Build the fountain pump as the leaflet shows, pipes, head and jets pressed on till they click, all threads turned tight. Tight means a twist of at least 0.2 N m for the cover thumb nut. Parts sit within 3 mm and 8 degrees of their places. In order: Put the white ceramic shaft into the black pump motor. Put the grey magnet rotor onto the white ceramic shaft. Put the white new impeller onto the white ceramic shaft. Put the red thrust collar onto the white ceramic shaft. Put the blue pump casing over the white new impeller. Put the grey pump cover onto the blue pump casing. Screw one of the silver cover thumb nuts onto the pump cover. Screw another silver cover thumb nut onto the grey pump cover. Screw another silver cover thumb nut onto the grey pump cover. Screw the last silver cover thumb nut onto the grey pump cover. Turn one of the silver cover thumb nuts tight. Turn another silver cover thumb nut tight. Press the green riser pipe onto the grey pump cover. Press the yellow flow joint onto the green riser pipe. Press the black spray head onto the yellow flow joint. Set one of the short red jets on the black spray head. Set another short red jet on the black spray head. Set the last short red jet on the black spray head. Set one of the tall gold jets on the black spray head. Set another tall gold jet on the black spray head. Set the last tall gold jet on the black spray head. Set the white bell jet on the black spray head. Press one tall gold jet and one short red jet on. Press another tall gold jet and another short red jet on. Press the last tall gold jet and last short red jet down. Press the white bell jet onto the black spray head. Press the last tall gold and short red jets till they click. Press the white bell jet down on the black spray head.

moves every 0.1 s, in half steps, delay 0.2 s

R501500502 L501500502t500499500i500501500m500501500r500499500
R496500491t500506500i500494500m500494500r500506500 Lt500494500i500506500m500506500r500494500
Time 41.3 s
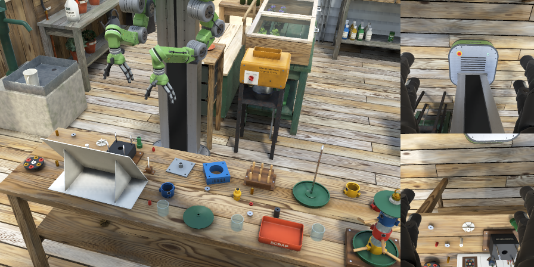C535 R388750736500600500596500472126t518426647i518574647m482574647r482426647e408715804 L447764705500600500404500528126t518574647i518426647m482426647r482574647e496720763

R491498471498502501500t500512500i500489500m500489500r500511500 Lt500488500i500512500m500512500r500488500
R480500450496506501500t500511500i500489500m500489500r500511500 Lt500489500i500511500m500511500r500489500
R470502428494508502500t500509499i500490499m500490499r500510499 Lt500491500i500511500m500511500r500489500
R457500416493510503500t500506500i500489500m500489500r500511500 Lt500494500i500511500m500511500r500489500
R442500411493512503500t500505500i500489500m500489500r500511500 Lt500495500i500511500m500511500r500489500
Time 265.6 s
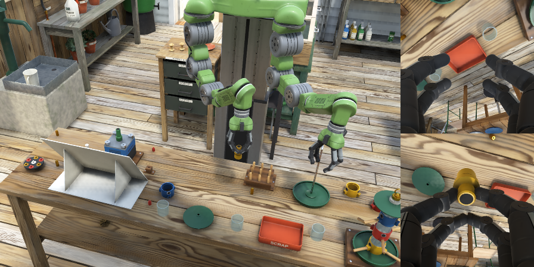C535 R535743571500598480600500498015t518484646i518515646m482505643r482494643e508720645 L612738542484598488562500421043t518530646i518470647m482471646r482530647e599705619

Ri501480492 B491435499
Ri501480491 B491433500
Ri501480491 B491431500
Ri501480491 B490429500
Ri501480491 B490428500
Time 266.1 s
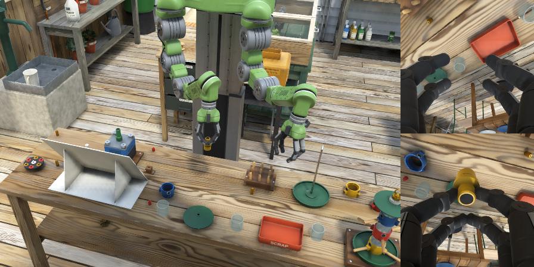C535 R502743585500598480600500498015t518484646i518515646m482505643r482494643e475720660 L578738557484598487562500421043t518530646i518470647m482471646r482530647e566705633

Ri501480491 B490428500
Ri501480491 B490429500
Ri501480491 B490430500
Ri501480492 B491431500
Ri501480492 B491432500
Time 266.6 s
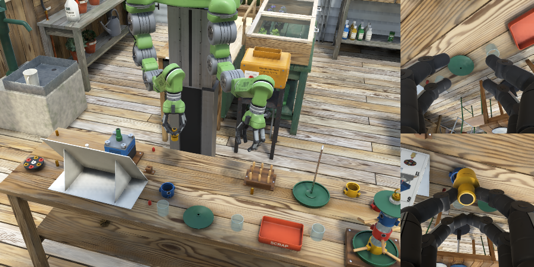C535 R465743602500598480600500498015t518484646i518515646m482505643r482494643e439720676 L542738573484598487562500421043t518530646i518470647m482471646r482530647e530705649

Ri501480491m500491495 B491435500
Ri501480491 B491438500
Ri502480491 B492441499
Ri502480491 B492445499
Ri502480491m500490495 B493449500
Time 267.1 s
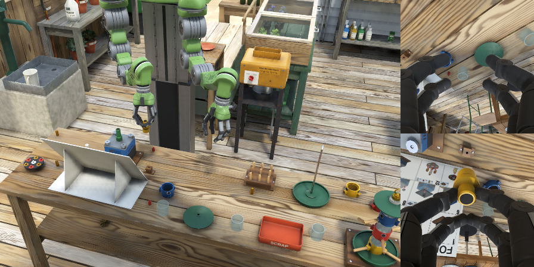C535 R430743618500598480600500498015t518484646i518515646m482505643r482494643e407720691 L507738589484598487561500421043t518530646i518470647m482471646r482530647e497705664

Ri502479491 B494454500
Ri502479491 B495459500
Ri502479491 B495464500
Ri502480491 B496470500
Ri502480491 B497476500
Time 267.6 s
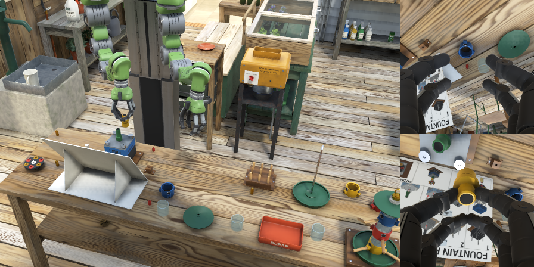C535 R410743626500598480600500498015t518484646i518515646m482505643r482494643e384720701 L487738598484598487561500421043t518530646i518470647m482471646r482530647e475705674

Ri502480491 B497482500
Ri502480491 B498487500
Ri502480491
Ri502480491
Ri502480491
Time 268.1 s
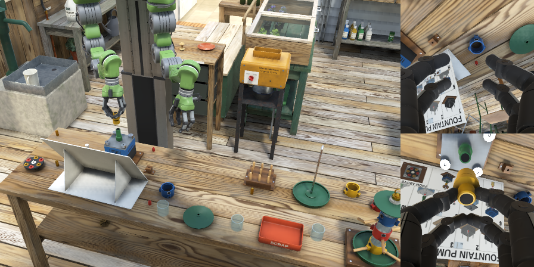C535 R402743630500598479600500498015t518484646i518515646m482505643r482494643e376720705 L478738602484598487561500421043t518530646i518470647m482471646r482530647e466705677

Ri502480491
Ri502480491
Ri502480491
Ri502480492
Ri502480492
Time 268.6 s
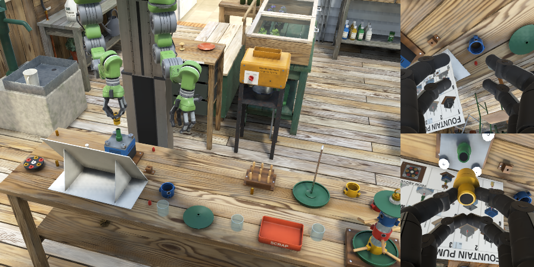C535 R403743630500598480600500498015t518484646i518515646m482505643r482494643e376720705 L479738601484598488561500421043t518530646i518470647m482471646r482530647e467705677

Ri502480491
Ri502480491
Ri502480491
R499502503i502480492 L499502503
R497512503i502480492e499514498 L497512503e499514498
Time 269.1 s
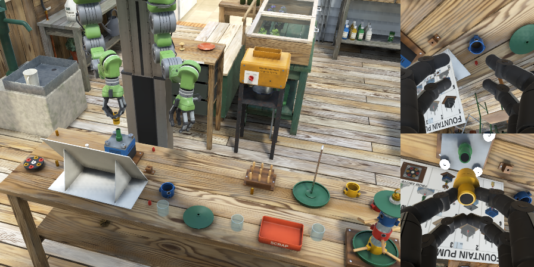C535 R403743630500598480600500498015t518484646i518515646m482505643r482494643e376720705 L479738601484598488561500421043t518530646i518470647m482471646r482530647e467705677

R497520503i502480492e499522498 L497518503e499522498
R497516503i502480491e501518497 L497516503e501520497
R499504503i502480491 L499504503
Ri502480492
Ri502480492
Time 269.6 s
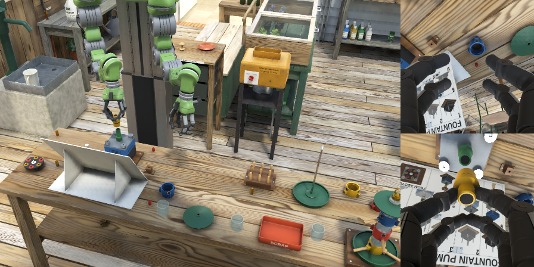C535 R402747630500598480600500498015t518484646i518515646m482505643r482494643e376724705 L479742601484598488561500421043t518530646i518470647m482471646r482530647e467709677

Ri502480492
Ri502480492
R496504501i502480492
R494514502i502481491
R493516503i502481492r500509496
R495510504i502481492m500491496
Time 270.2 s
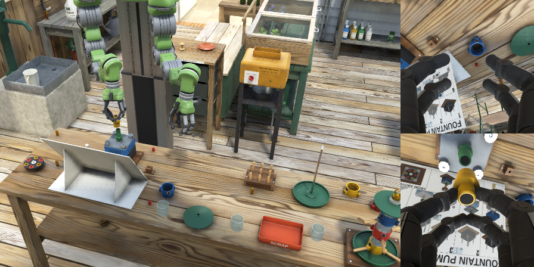C535 R402749630500598480600500498015t518484646i518515646m482505643r482494643e376725705 L479742601484598488561500421043t518530646i518470647m482471646r482530647e467709677

Ri502481492
R499498503i503481492
Ri503481492
R498500507i503481492
R499508515i503481492
R500512522i503481492
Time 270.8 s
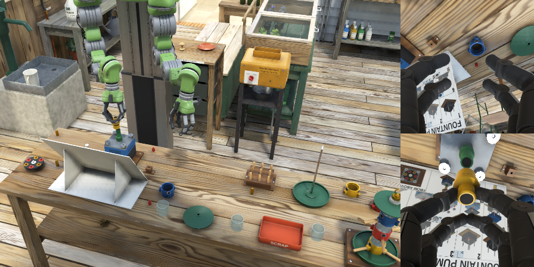C535 R402750631500598479600500498015t518484646i518515646m482505643r482494643e375726705 L479742601484598488561500421043t518530646i518470647m482471646r482530647e467709677

R499514524501500497500t500513494i503481492
R498512518i503481493
R499510509i503481492
R499508503t500514494i503480491m500489495r500510495
R499510503t500515494i503478490m500489494r500511494
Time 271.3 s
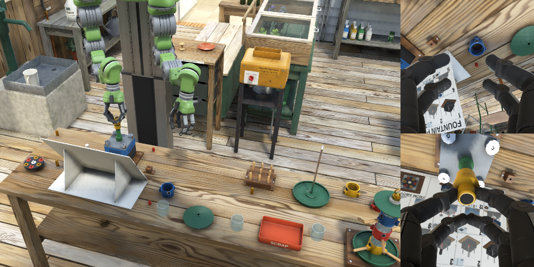C535 R402754634501598480600499498016t518484646i518516647m482505643r482494643e374729709 L479742601484598487561500421043t518530646i518470647m482471646r482530647e467709677

R499512503i503478490m500488494r500512494
R499516503i503478490
R497520503i503478490m500489494
R498526505i503479491r500511495
R498526505i503479491
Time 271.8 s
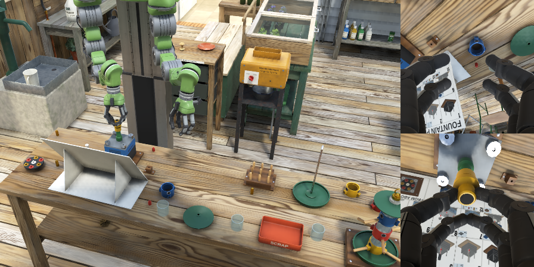C535 R402757634501598480600498498015t518484646i518515646m482505643r482494643e374731710 L479742601484598487561500421043t518530646i518470647m482471646r482530647e467709677

R497520503501500502500i503479491m500488494r500512494
Rt500516493i503477490m500487493r500513493
Ri500475489m500486493r500514493
Rt500517493i500474488m500485492r500515492
R495520504t500518492i500472487m500483491r500517491
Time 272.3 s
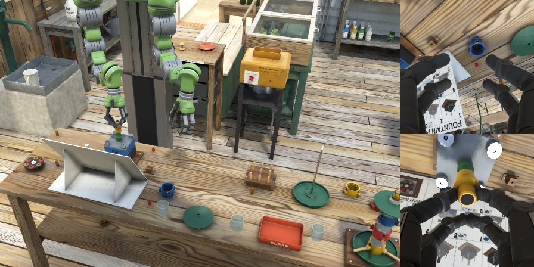C535 R402758634501598480600499498015t518484645i518516646m482505643r482494643e374732710 L479742601484598487561500421043t518530646i518470647m482471646r482530647e467709677

R493528505t500519492i500471486m500483490r500518490
R493532505
R493526503r500517491
R493526505499500503500t501519491m500482490r500518490
hold
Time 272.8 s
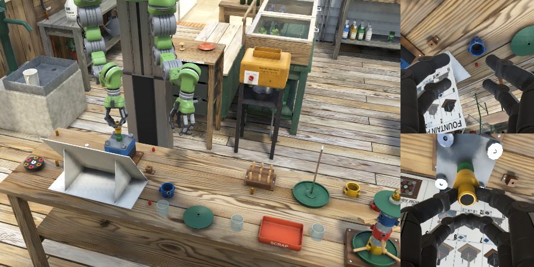C535 R402759634501598480600498498015t518484645i518516645m482504643r482494643e374732710 L479741602484598487561500421043t518530646i518470647m482471646r482530647e467709677

Rt501520491i500470485m500482489r500519489
R493530505
R493536505i500470486
R493540505
Rt500518493i500472488m500484491r500516491
Rt500514495i500478492m500490495r500511495
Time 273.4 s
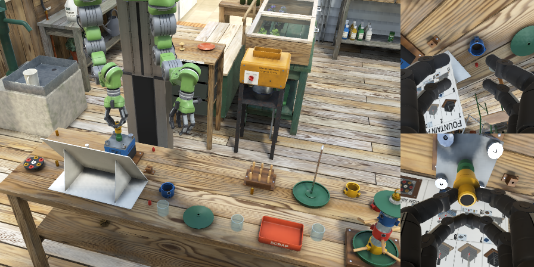C535 R402759634501598479600498498015t518485645i518516645m482504642r482494643e374733710 L479741602484598487561500421043t518530646i518470647m482471646r482530647e467709677

Rt500509497i500484495m500496498r500505498
Rt500504499i500491499m500502501r500498501
R493528505
R495506504
R497492503
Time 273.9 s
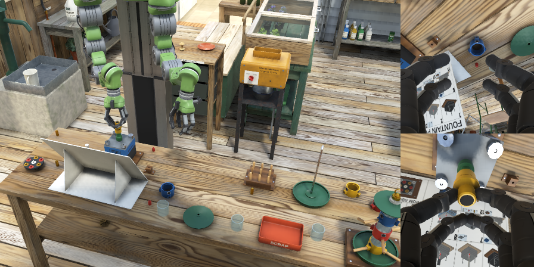C535 R402760634501598480600498498016t518483645i518516644m482506643r482492644e374732710 L479741602484598487561500421043t518530646i518470647m482471646r482530647e467709677

R497490503498500501500
R498492505t501507498i500489496m500498499r500502499
Rt500508498i500488496m500497499r500503499
Rt500508497i500486494m500496498r500504498
R499498503t500505498i500492497m500498499r500502499
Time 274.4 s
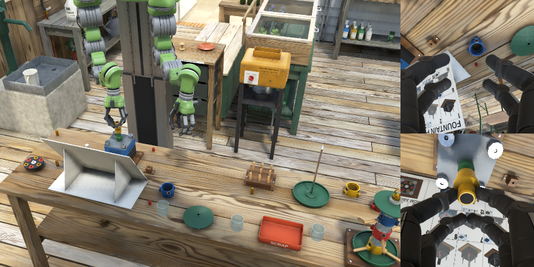C535 R402759634501598480600499498017t518483646i518516647m482506643r482492644e374732710 L479742601484598487561500421043t518530646i518470647m482471646r482530647e467709677

R499500503t500500499i500499500m500501500r500499500
R499500503t500499500i500501500m500502500
Rt500498500i500502500m500502500r500498500
Rt500498500i500502500m500503501r500497501
Rt500497500i500503500m500503501r500496501
R497492503t500493500i500508500m500513502r500488502
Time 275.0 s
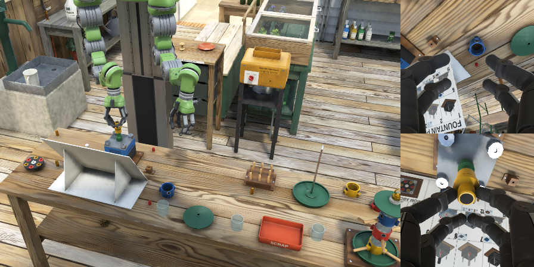C535 R402759634500598480600499498021t518481646i518518647m482508643r482490644e374732710 L479742601484598487561500421043t518530646i518470647m482471646r482530647e467709677

R495472504t500488500i500512500m500520502r500482502
R481454501t500484500i500516500m500524502r500478502
R451444495502498499500t500482500i500518500m500523501r500478501
R419452491506498500500t500482500i500518499m500521500r500479500
R394474487507500502500t500482500i500518500m500520500r500480500
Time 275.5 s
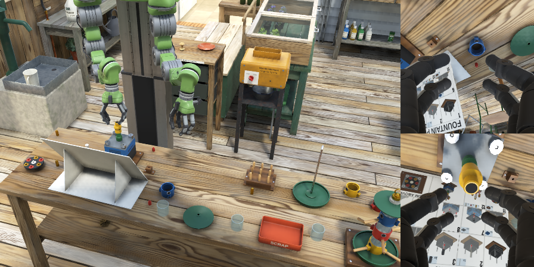C535 R395749633501598481600499498063t518459647i518538647m482537647r482463647e372727709 L479742601484598487561500421043t518530646i518470647m482471646r482530647e467709677

R381496486507500502500t500483500i500518500m500519500r500481500
R378514485506500500500t500483500i500518500m500519500r500481500
R378524485507500502500i500514500m500514500r500486500
R381528486507498502500
R381528486507498502500
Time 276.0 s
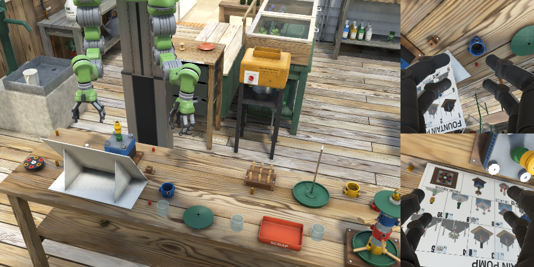C535 R366750630501599487600499499112t518435647i518563647m482563647r482437647e361723706 L479742601484598487561500421043t518530646i518470647m482471646r482530647e467709677

R381530486505500502500
R378528485505500502500
R381528486505500502500
R381530486505500502500
R381534486505498502500
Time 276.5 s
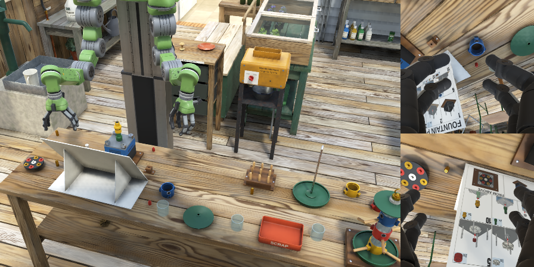C535 R333758625501600494600499500117t518433647i518566647m482566647r482434647e349722700 L479742601484598487561500421043t518530646i518470647m482471646r482530647e467709677

R392546486505498502500
R410570488505500502500
R431592493
R450606494501500502500
R462608496
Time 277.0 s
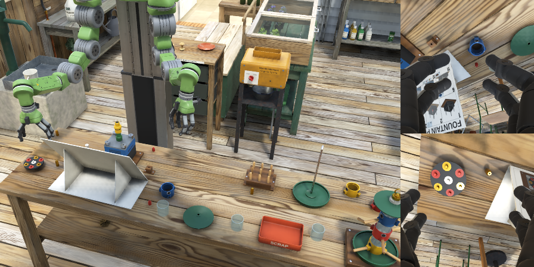C535 R305778622501600500600499501117t518433647i518566647m482566647r482434647e337722692 L479742601484598487561500421043t518530646i518470647m482471646r482530647e467709677

R469598497
R478578498499500503500
R487554499
R493532498
hold
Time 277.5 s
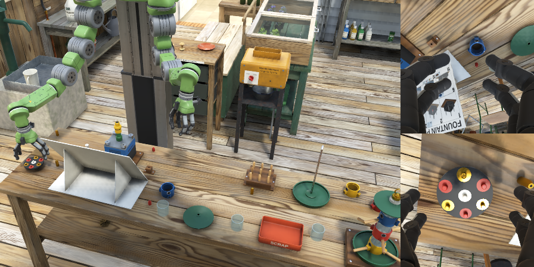C535 R298799621500600501600499501117t518433647i518566647m482566647r482434647e332722688 L479742601484598487561500421043t518530646i518470647m482471646r482530647e467709677

R501500502
hold
R501498502
R501506502t500506500i500496500m500496500r500504500
R503524501498500501500t500511500i500491500m500490500r500510500
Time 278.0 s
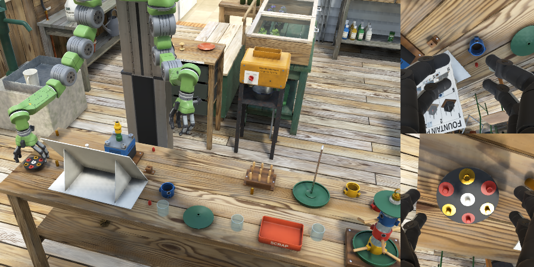C535 R297800621500600501600500501117t518433647i518566647m482566647r482434647e332722688 L479742601484598487561500421043t518530646i518470647m482471646r482530647e467709677

R503534501t500511500i500490500m500489500r500511500
R501526502t500508500i500490500m500489500r500511500
R501512502t500505500i500490500m500490500r500510500
Rt500504500i500492500m500496500r500504500
Rt500505500i500497500m500496500r500504500
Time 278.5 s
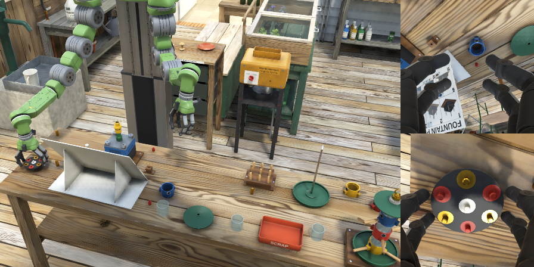C535 R298807620500600500600500501089t518447647i518553647m482552647r482449647e331722687 L479742601484598488561500421043t518530646i518470647m482471646r482530647e467709677

Rt500499500r500502500
Rt500505500i500485499m500483499r500517499
Rt500516500i500469496m500469496r500531496
R499488503t500524498i500461493m500461492r500541492
R501468502i500465494m500465494r500540493
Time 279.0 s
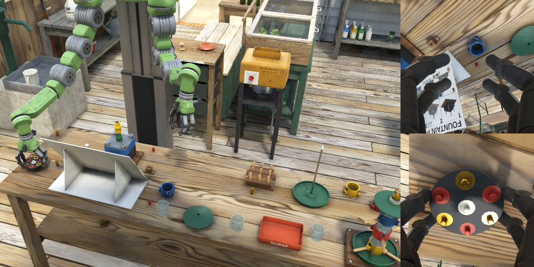C535 R298807620500600500600500501081t518449647i518547647m482546647r482451647e331722687 L479742601484598487561500421043t518530646i518470647m482471646r482530647e467709677

R501442504t500519499i500471496m500470496r500534495
R504414505499498498500t500513500i500477498m500476498r500528497
R506392504t500509500i500483499m500483499r500521498
R505378502500498500500t500505500i500488499m500487499r500516499
R507372502t500504501i500490500m500489500r500514500
